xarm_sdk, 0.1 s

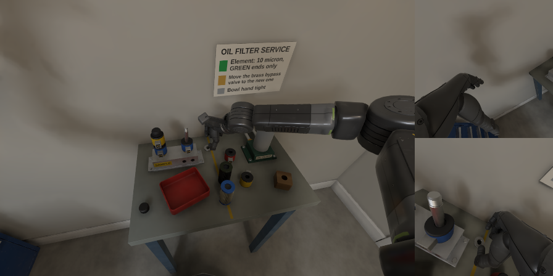R 575 -128 839, -1 26 -97, 100 3 -1, 25, tips 16 19 106, 16 75 108, 6 44 75, -10 40 66, -21 39 60. L 468 369 1188, 0 0 -100, -100 0 0, 96, tips 15 12 123, 21 -106 124, 4 -106 125, -13 -107 122, -28 -104 102. Base. Head -12 38. Camera 134 -18 1308, 69 -17 -70, -21 -98 3
right.set_servo_cartesian([575.0, -128.2, 839.5, -179.6, -15.0, 91.6])
right.set_gripper_position(221)
right.move_thumb(16.2, 19.3, 106.4)
right.move_index(16.2, 74.9, 107.7)
right.move_middle(6.3, 43.7, 74.6)
right.move_ring(-10.0, 40.4, 66.1)
right.move_little(-21.2, 38.9, 59.6)
left.set_servo_cartesian([467.5, 368.8, 1187.8, 179.9, 0.0, -89.9])
left.set_gripper_position(850)
left.move_thumb(15.1, 12.0, 123.1)
left.move_index(21.1, -105.7, 124.2)
left.move_middle(4.0, -106.2, 125.3)
left.move_ring(-12.5, -106.9, 121.5)
left.move_little(-28.1, -104.4, 102.2)
base.move(0.0, 0.0, 0.0)
head.move(-12.4, 38.0)

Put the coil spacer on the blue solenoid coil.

right.set_servo_cartesian([574.7, -127.9, 830.6, -179.5, -15.0, 91.7])
right.set_gripper_position(222)
right.move_thumb(16.2, 19.5, 106.3)
right.move_index(16.0, 74.7, 107.7)
right.move_middle(6.3, 43.7, 74.4)
right.move_ring(-10.0, 40.4, 65.3)
right.move_little(-20.9, 38.8, 59.7)
left.set_servo_cartesian([467.6, 368.6, 1187.8, 179.9, 0.0, -90.0])
base.move(-0.2, -0.1, 0.0)
